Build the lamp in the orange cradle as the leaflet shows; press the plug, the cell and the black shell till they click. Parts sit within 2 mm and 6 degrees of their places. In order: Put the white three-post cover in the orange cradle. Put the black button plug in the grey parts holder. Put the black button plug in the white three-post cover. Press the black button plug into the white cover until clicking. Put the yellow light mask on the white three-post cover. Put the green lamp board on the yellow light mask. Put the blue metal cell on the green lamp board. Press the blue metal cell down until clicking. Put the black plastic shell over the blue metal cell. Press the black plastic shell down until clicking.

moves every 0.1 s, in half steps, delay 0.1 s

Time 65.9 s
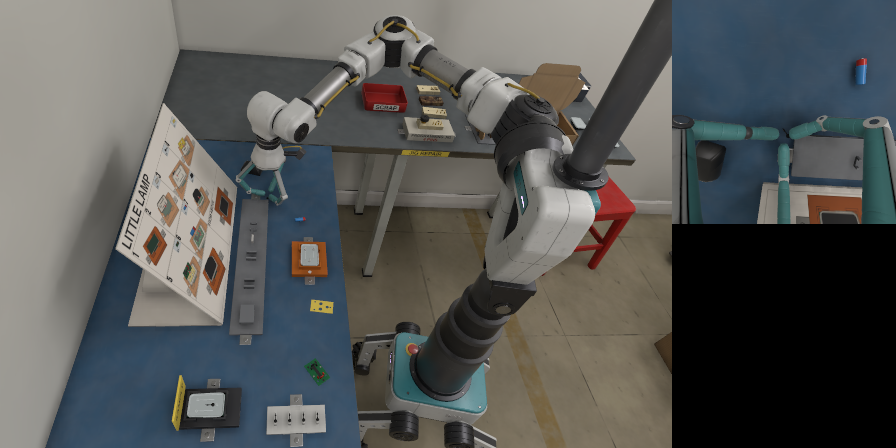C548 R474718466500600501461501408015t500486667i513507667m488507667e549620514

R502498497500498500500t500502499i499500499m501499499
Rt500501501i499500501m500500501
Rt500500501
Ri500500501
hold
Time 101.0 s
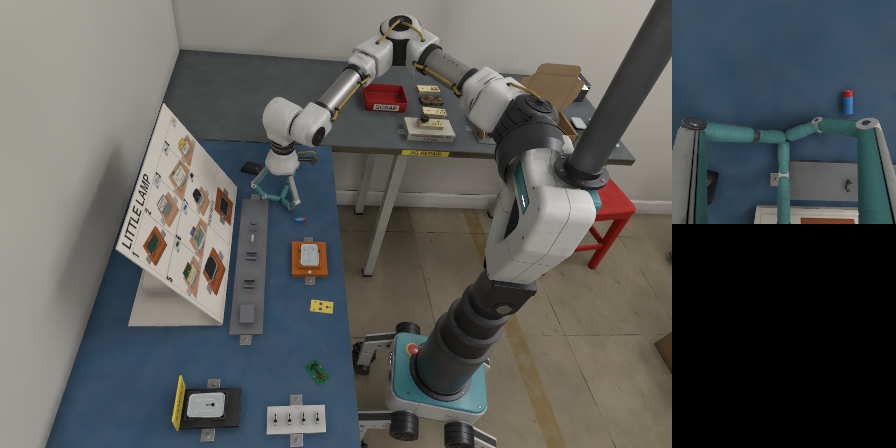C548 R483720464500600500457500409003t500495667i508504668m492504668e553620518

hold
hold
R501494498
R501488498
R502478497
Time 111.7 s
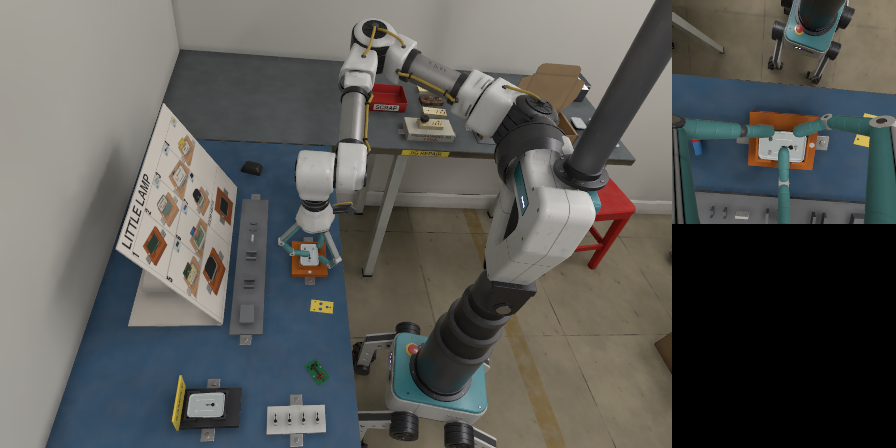C548 R508713414509600501463504407028t500479667i518510667m482510668e532615495

hold
R501490498
R501482498
R501476498501496503500
R501476498499490506500
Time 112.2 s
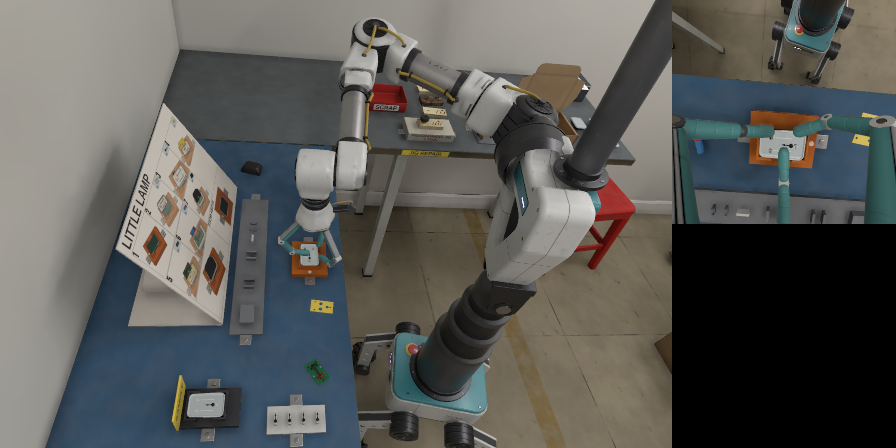C548 R507711414509600501463504407028t500479667i518510667m482510668e533614496

R502478497498484508500
R503480499498482508500
R504484498499482509500
R504486498499482509500
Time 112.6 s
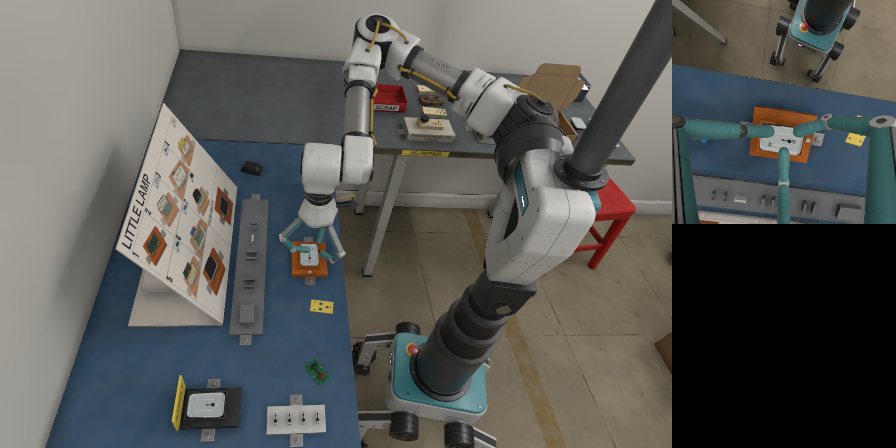C548 R507708414504600500472502404028t500479667i518510667m482510668e534612497

R504488498499484509500
R503490499
hold
R501496498499498502500
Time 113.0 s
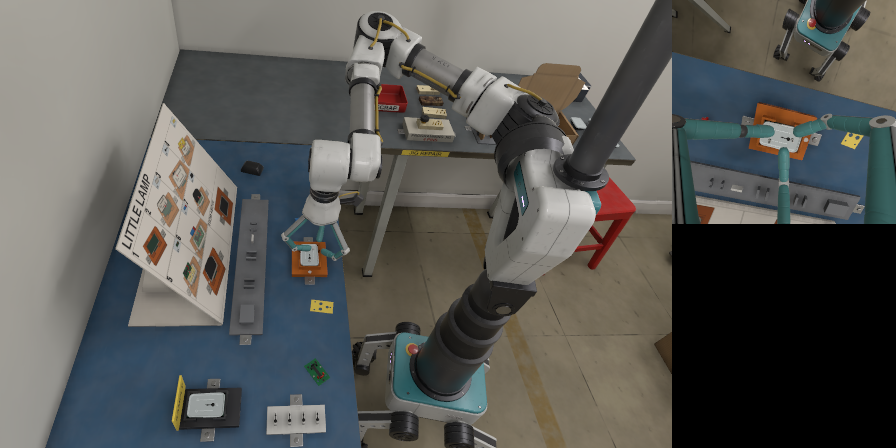C548 R507707414500600500478500402028t500479667i518510667m482510668e535612498

R502498497500498500500
hold
hold
hold
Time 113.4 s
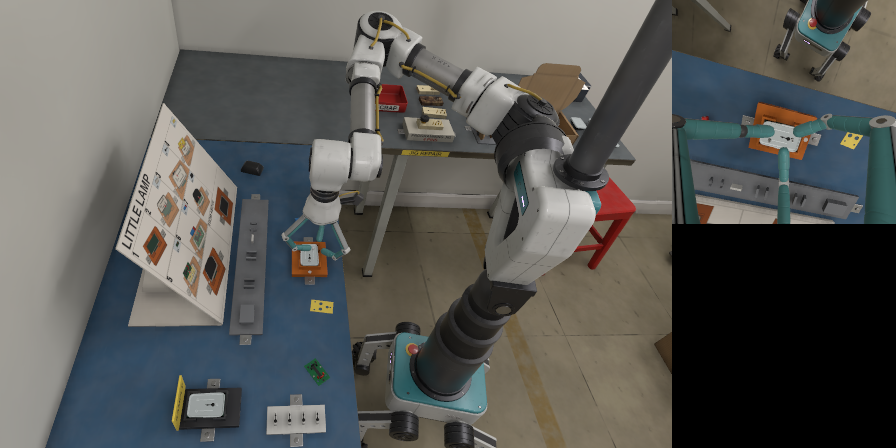C548 R507707414500600500479500402028t500479667i518510667m482510668e535612498

R498500496500492500500t500505500i496498500m505498499
R492504493500482500500
R486508488500470500500t500505500i496498500m505498500e493502492
R481514485500462500500t500505500i496498500m504497500e488506484
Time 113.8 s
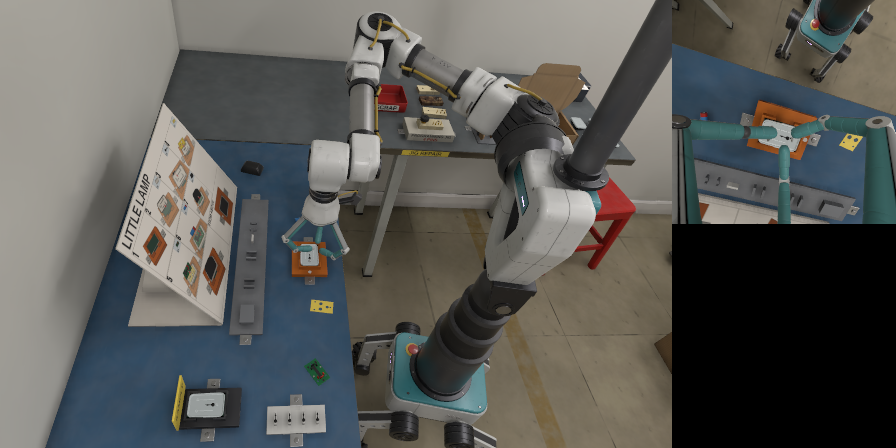C548 R506708413500600500487500401019t500484667i514508667m487508667e534612497

R483520486500464500500t500505500i496498500m504497500e488510484
R488528489500472500500t500505500i496497500m504497500
R492528493t500505500i496497500m504498500
R498528496499492502500t500505500i496497500m504498500
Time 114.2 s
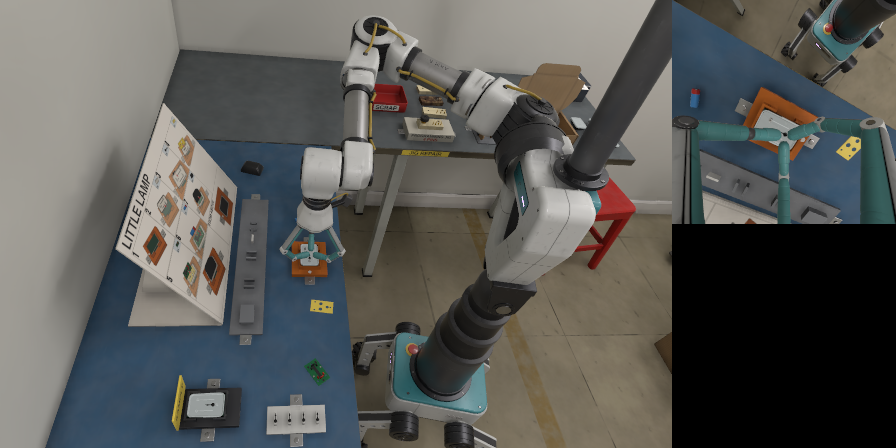C548 R504712411501600500504500400007t500491667i509505667m492505667e532614495

R501524498t500505500i496498500m504498500
R501522498t500505500i496498500m504498500
R504524498i496498500m504497500
R504532498
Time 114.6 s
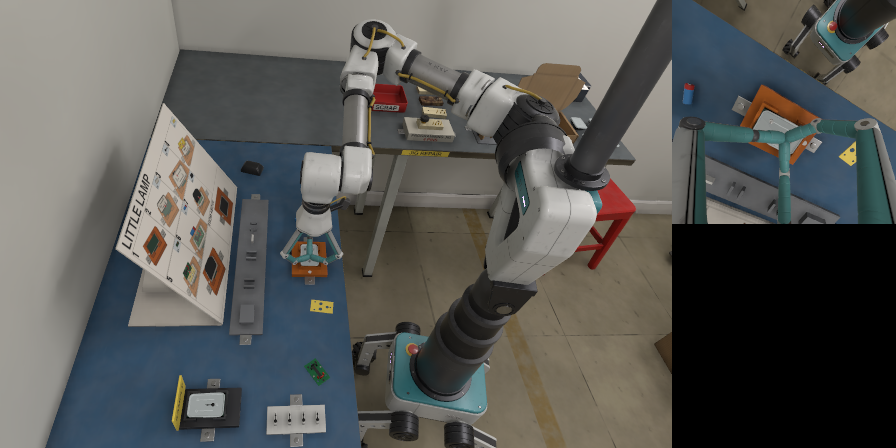C548 R503714411499600499506499400000t500496666i506503666m495504667e532616495

R504536498t500499501i499499500m501499500
R504538498t500502499i496498498m504497498
R504538498t500505499i492496497m507495497
Rt500506499i491495497m509494497
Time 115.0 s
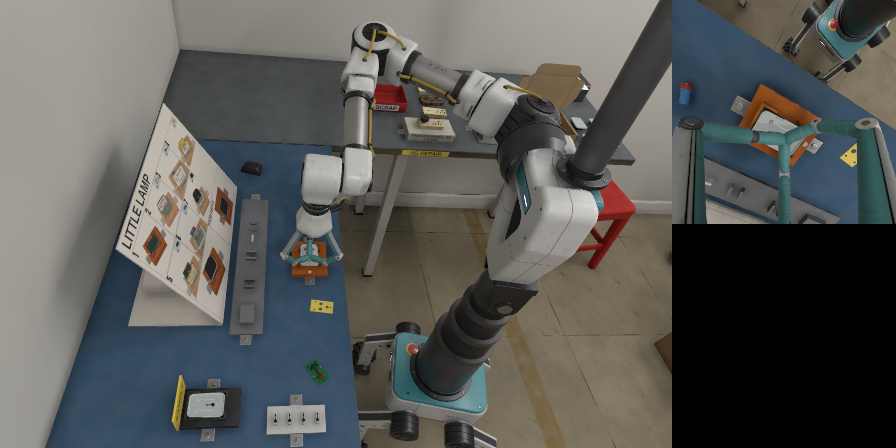C548 R503715411499600499506499400000t500496662i506503663m495504664e532617495

hold
hold
R505520499t500505501i492496499m508495499
R505508499t500501502i495498501m504497501
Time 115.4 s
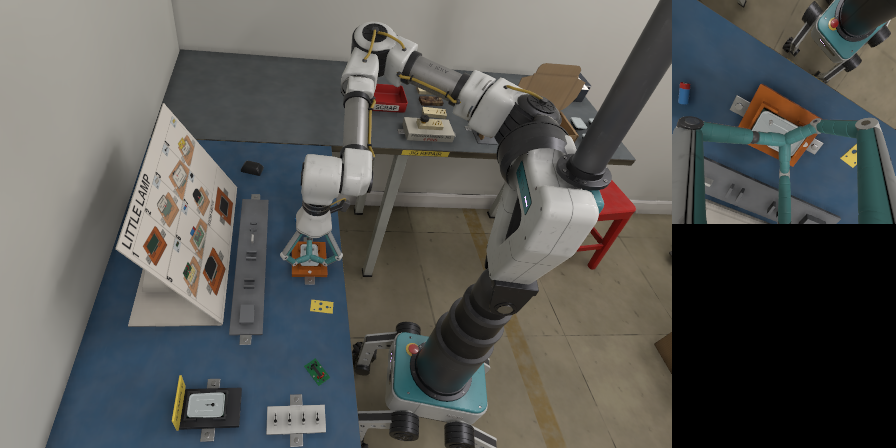C548 R503715411499600499506499400000t500497662i506503663m496504663e532617495

R505500499t500494504i501501503m497500503
R505496499t500490505i506504504m493503504
R505494499t500489505m492504504
R503492499t500490505i506503503m493504503
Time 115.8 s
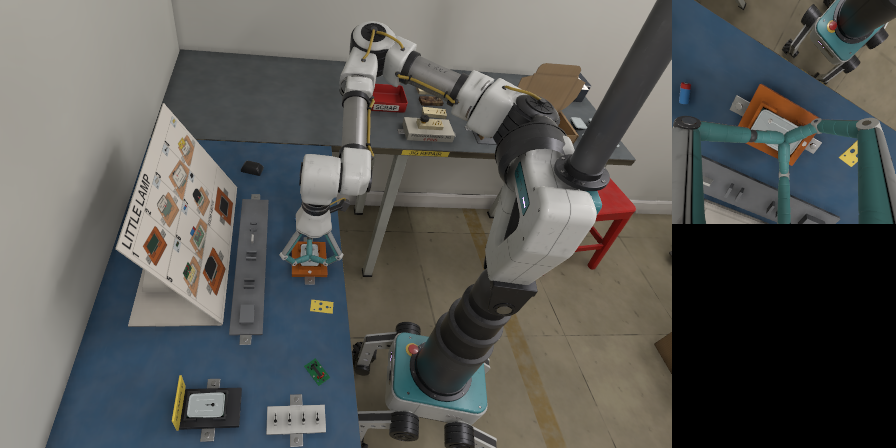C548 R503714411500600499506499400008t500491665i510506666m490506667e532616495

R503486499t500492504
R502480501t500493504
R503468499t500497502m500499500e505476503
R503458499t500502499m501500500
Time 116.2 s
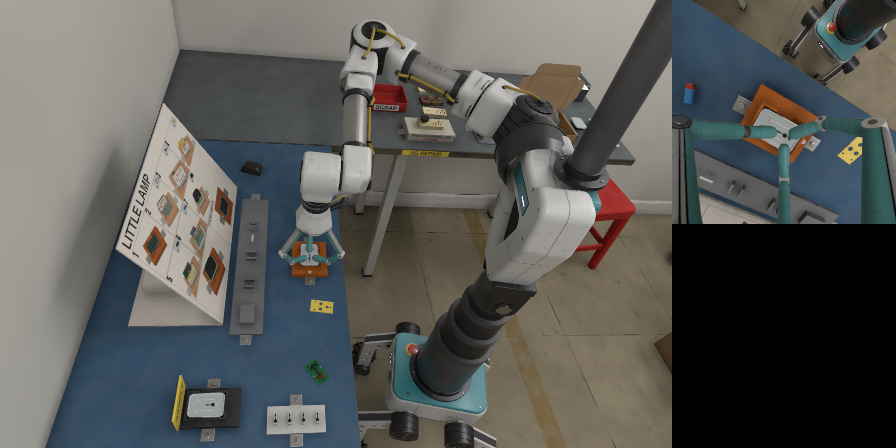C548 R503712411500600500506500400018t500482669i512507667m487507668e532615495

R502460497t500504498
R501468498
R501480498
hold
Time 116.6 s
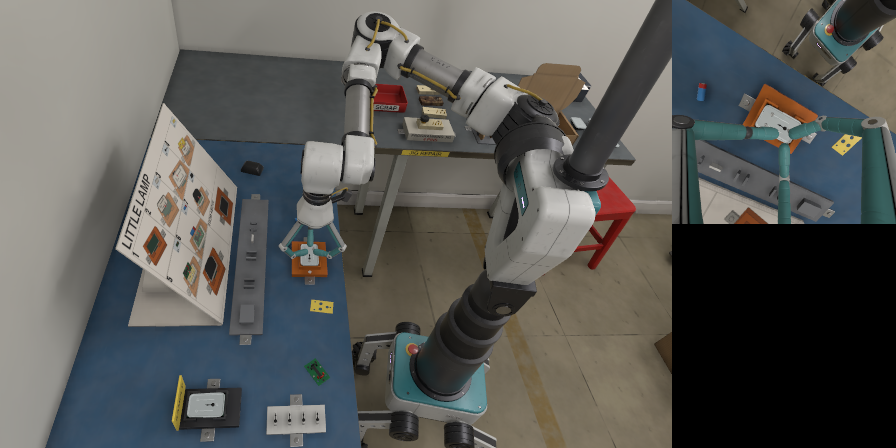C548 R503706411500600499506499400015t500486668i512507667m488507668e533611495

hold
hold
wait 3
R502498492502492501500t500495500i505503500m495502500
R505498484502482501500t500489500i510506500m490505500
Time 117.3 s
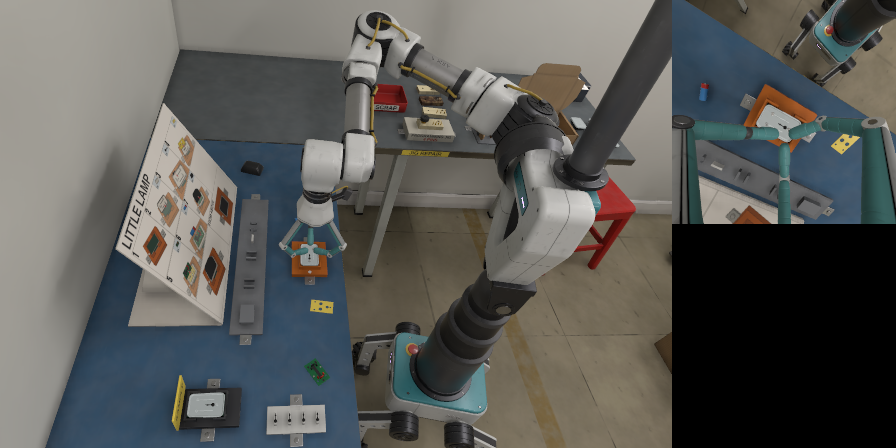C548 R503706411500600500506500400017t500485668i513507668m487508668e533611495

R505496471502464501500t500488500i511506500m489506500
R508496458500448500500
R510496446500430500500i503502500
R513496438500418500500e475502455
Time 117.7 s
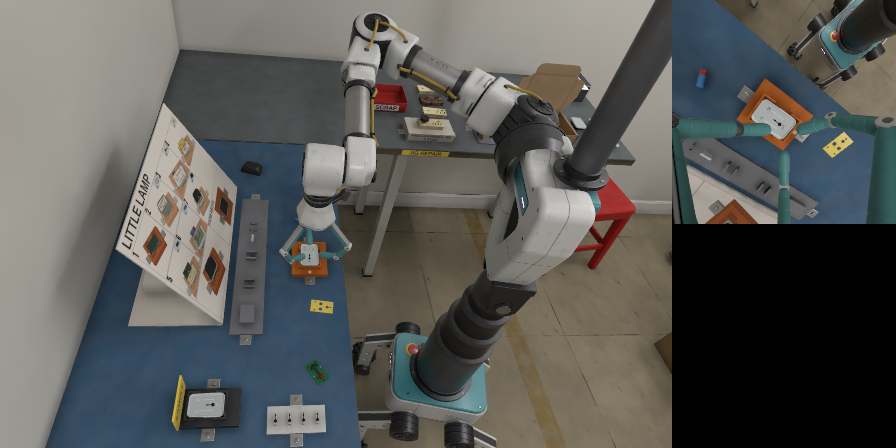C548 R504705407500600500527500404040t500473668i523513668m477513668e530611491

R513496434500410500500e473500447
R514500432500408500500e474500446
R512502431500408500500
R514506432500410500500
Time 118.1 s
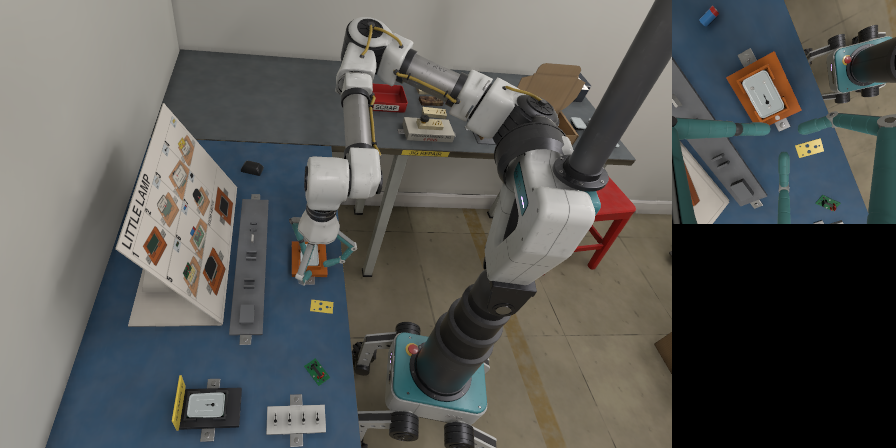C548 R506705396500600500570500428041t500473668i524513668m477514668e525611482

R513508434500412500500
R513512438500416500500
R509516448499428502500
R508520458499442502500e488512465
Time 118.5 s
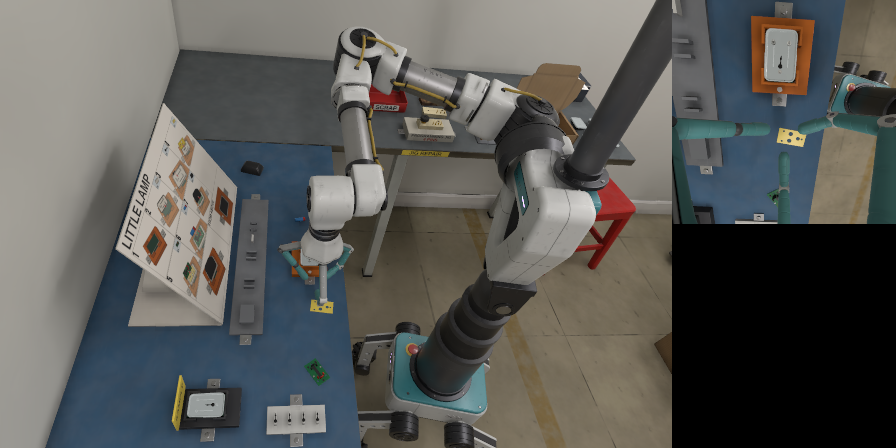C548 R507707386500600500595500470041t500473668i524514668m477514668e522613473

R506524473499464502500
R504522486500480500500
R503516495
hold
